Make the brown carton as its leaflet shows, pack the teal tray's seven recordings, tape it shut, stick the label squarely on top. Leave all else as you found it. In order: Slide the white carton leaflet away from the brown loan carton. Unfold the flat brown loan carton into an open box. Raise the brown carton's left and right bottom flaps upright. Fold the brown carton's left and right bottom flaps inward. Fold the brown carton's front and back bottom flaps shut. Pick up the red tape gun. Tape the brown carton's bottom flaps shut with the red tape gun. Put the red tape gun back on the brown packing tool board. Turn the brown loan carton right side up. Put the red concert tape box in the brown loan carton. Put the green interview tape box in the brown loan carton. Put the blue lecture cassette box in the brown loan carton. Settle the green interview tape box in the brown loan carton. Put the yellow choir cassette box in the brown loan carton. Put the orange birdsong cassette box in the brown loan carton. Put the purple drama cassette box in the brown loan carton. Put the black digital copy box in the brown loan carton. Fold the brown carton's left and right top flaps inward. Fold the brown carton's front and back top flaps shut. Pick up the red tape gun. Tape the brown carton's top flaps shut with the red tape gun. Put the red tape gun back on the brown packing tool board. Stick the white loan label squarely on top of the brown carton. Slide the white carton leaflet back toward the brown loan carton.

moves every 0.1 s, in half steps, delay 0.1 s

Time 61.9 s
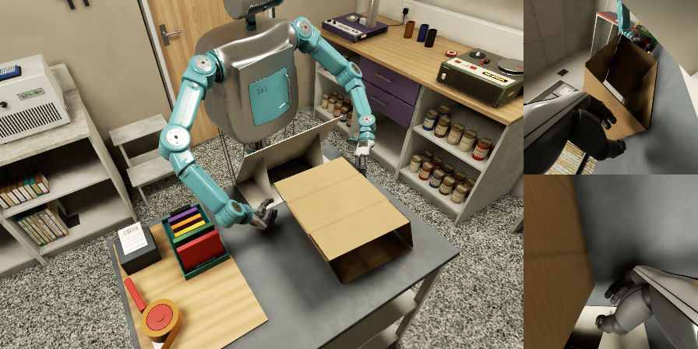C544 R494726442551515585514596474033t515523624i522570625m504570626e422656450 L584730481507579439544553573032t515476624i521429625m504430625e586683594

R482486531475468458500 L485494519499516482500e511488515
R486486529473468458500 L484494517501514481500e510488514
R488488529471470459500 L484496517501514483500e510488512
R490490528469472461500 L486496515501516483500e509488510
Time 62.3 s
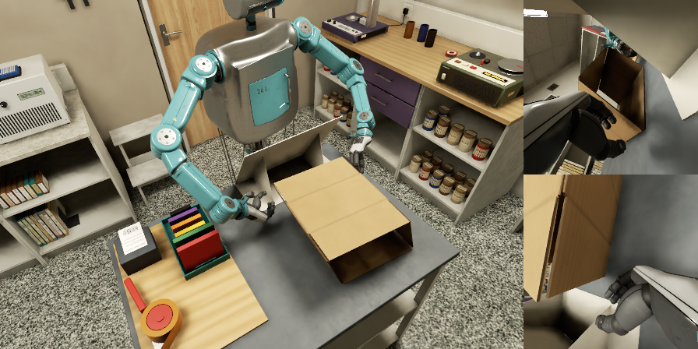C544 R490723448536519591548580464033t515523624i522570625m504570626e414656452 L581729485511577438558546567032t515476624i521429625m504430625e589681597

R490492528468474462500 L488496514499516482500e511486507
R490492528467472460500 L485496513499516482500e510486505
R492492528465472460500 L485496511501514481500e509486503
R495496525463476461500 L486498508501514481500e509488502
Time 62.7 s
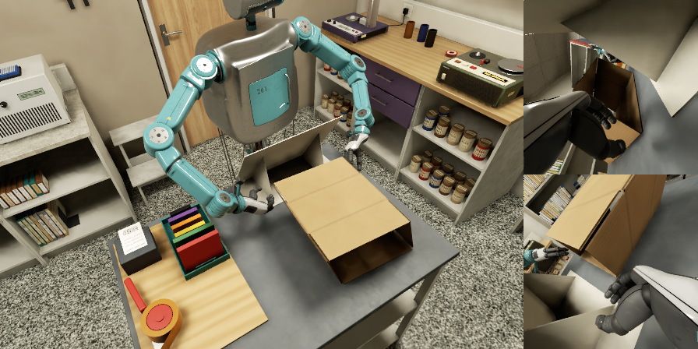C544 R488722454525533591575553460033t515523624i522570625m504570626e408656455 L579728487514575436571538560032t515476624i521429625m504430625e591678599

R498498521462478464500 L487498506501516481500e510488499
R500500521460478464500 L487498506501516481500e510486497
R500500521460476464500 L487498504501514481500e509486495
R501502518458478465500 L489498503499514482500e508486493
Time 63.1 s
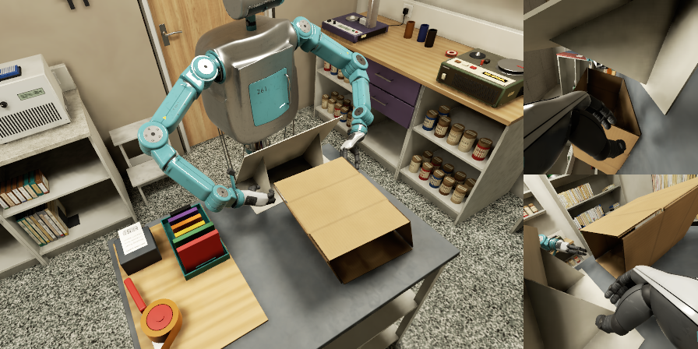C544 R487722458522552583591520464033t515523624i522570625m504570626e403656457 L576728489518573434581527552032t515476624i521429625m504430625e593676599

R503502516457478467500 L488500502499516484500e508488493
R508502512457480467500 L487498500501516481500e507488489
R511504507455480470500 L489498497501514481500e507488488
R510506505453482470500 L489498497501514481500
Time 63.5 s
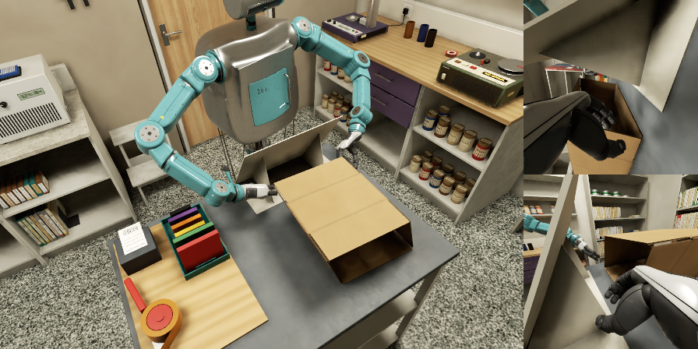C544 R488723461524568569597492475033t515523624i522570625m504570626e400657460 L574727489520571432588517543032t515476624i521429625m504430625e594673597

R509506503453482470500 L490500495501514481500
R511504503451482471500 L490500495501514481500
R514504498450482473500 L491500492499516482500
R517504493451482475500 L493500492499516482500
